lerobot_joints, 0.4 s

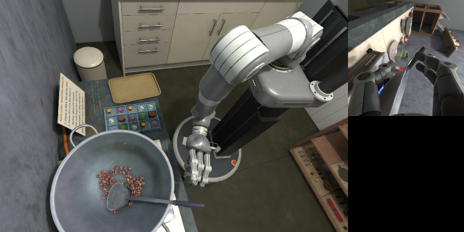R joints -33 72 -6 126 -5 -115 23, 401 384 223, 27 93 -23, -5 26 97, 52, tips 0 -39 176, 30 31 178, 0 36 178, -30 102 172. Torso joints 954. Base. Camera 615 505 950, -21 -47 -86, -98 11 18
{"j1.pos": -32.6, "j2.pos": 72.3, "j3.pos": -5.7, "j4.pos": 126.4, "j5.pos": -5.0, "j6.pos": -115.0, "j7.pos": 22.5, "grip.pos": 34, "thumb_x.pos": 0.0, "thumb_y.pos": -39.2, "thumb_z.pos": 175.7, "index_x.pos": 30.3, "index_y.pos": 30.6, "index_z.pos": 178.2, "middle_x.pos": 0.0, "middle_y.pos": 36.4, "middle_z.pos": 178.2, "ring_x.pos": -30.3, "ring_y.pos": 101.6, "ring_z.pos": 171.6, "t1.pos": 954.4, "forward.pos": 0.0, "left.pos": 0.0, "turn_left.pos": 0.0}

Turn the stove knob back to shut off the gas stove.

{"j1.pos": -42.7, "j2.pos": 79.7, "j3.pos": -2.9, "j4.pos": 128.5, "j5.pos": 29.6, "j6.pos": -115.8, "j7.pos": -12.4, "grip.pos": 34, "thumb_x.pos": 0.0, "thumb_y.pos": -39.7, "thumb_z.pos": 175.9, "index_x.pos": 30.3, "index_y.pos": 30.9, "index_z.pos": 177.7, "middle_x.pos": 0.0, "middle_y.pos": 36.7, "middle_z.pos": 178.3, "ring_x.pos": -30.3, "ring_y.pos": 109.2, "ring_z.pos": 168.0, "t1.pos": 956.1, "forward.pos": 0.0, "left.pos": 0.0, "turn_left.pos": 0.0}
